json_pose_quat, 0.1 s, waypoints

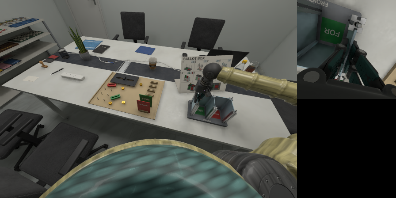R 488 -464 134, 0 -1 -100, 51 86 -1, 3. Base. Head -15 51. Camera 124 -21 710, 61 -16 -78, -26 -97 0
{"arm": {"position": [0.488, -0.464, 0.134], "rotation": [0.000, -0.263, -0.965, 0.006], "gripper": 0.003}, "base": [0.000, 0.000, 0.000], "head": [-0.260, 0.890]}

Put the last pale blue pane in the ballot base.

{"arm": {"position": [0.488, -0.465, 0.127], "rotation": [-0.001, -0.264, -0.965, 0.006], "gripper": 0.000}, "head": [-0.259, 0.890]}
